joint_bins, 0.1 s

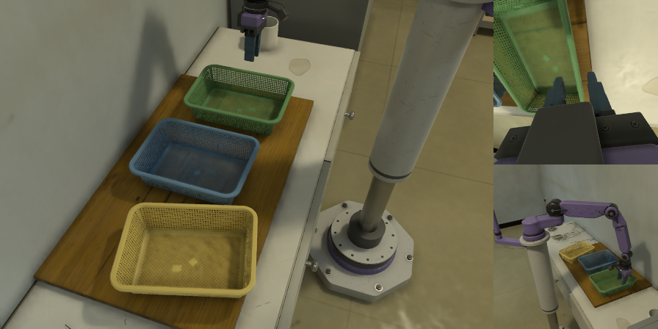R joints 53 23 91 77 32 22 -62, 205 -433 145, 16 16 -97, -69 -69 -23, 36. Camera 680 499 833, -29 -60 -75, -89 45 -1

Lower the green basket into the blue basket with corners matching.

128 127 132 124 129 128 128 97
